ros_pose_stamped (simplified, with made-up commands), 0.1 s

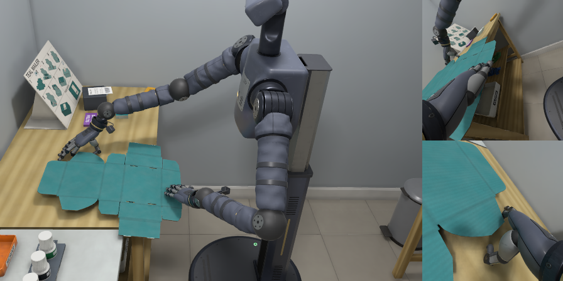R 703 -187 800, -2 -1 -100, 91 40 -2, 84, tips 15 16 107, 16 78 108, 4 153 102, -18 147 95, -38 123 85. L 300 84 757, 10 -19 -98, -44 87 -21, 30, tips 56 -104 74, 27 -144 97, 4 -154 100, -18 -146 97, -40 -123 86. Base. Camera 396 1326 1880, -11 -83 -54, -99 9 7
right_pose: {position: {x: 0.7034, y: -0.1869, z: 0.7996}, orientation: {x: -0.546, y: -0.838, z: 0.008, w: 0.004}}
right_gripper: {position: 0.0839}
right_thumb: {thumb_x: 0.0152, thumb_y: 0.0164, thumb_z: 0.1069}
right_index: {index_x: 0.0162, index_y: 0.0775, index_z: 0.1077}
right_middle: {middle_x: 0.0043, middle_y: 0.1532, middle_z: 0.1016}
right_ring: {ring_x: -0.0176, ring_y: 0.1471, ring_z: 0.0951}
right_little: {little_x: -0.0383, little_y: 0.1234, little_z: 0.0847}
left_pose: {position: {x: 0.2999, y: 0.0843, z: 0.7568}, orientation: {x: -0.231, y: 0.967, z: -0.102, w: 0.027}}
left_gripper: {position: 0.0299}
left_thumb: {thumb_x: 0.0558, thumb_y: -0.1040, thumb_z: 0.0742}
left_index: {index_x: 0.0269, index_y: -0.1438, index_z: 0.0966}
left_middle: {middle_x: 0.0043, middle_y: -0.1540, middle_z: 0.1004}
left_ring: {ring_x: -0.0179, ring_y: -0.1458, ring_z: 0.0966}
left_little: {little_x: -0.0397, little_y: -0.1227, little_z: 0.0858}
base: {forward: 0.0000, left: 0.0000, turn_left: 0.000}

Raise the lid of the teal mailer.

right_pose: {position: {x: 0.6977, y: -0.1763, z: 0.7994}, orientation: {x: -0.546, y: -0.838, z: 0.008, w: 0.005}}
right_gripper: {position: 0.0840}
right_index: {index_x: 0.0161, index_y: 0.0782, index_z: 0.1077}
right_middle: {middle_x: 0.0043, middle_y: 0.1534, middle_z: 0.1010}
right_ring: {ring_x: -0.0176, ring_y: 0.1483, ring_z: 0.0935}
right_little: {little_x: -0.0382, little_y: 0.1235, little_z: 0.0847}
left_pose: {position: {x: 0.3001, y: 0.0844, z: 0.7562}, orientation: {x: -0.231, y: 0.968, z: -0.099, w: 0.026}}
left_gripper: {position: 0.0304}
left_thumb: {thumb_x: 0.0560, thumb_y: -0.1044, thumb_z: 0.0744}
left_index: {index_x: 0.0272, index_y: -0.1432, index_z: 0.0971}
left_middle: {middle_x: 0.0042, middle_y: -0.1540, middle_z: 0.0991}
left_ring: {ring_x: -0.0179, ring_y: -0.1447, ring_z: 0.0968}
left_little: {little_x: -0.0401, little_y: -0.1236, little_z: 0.0846}
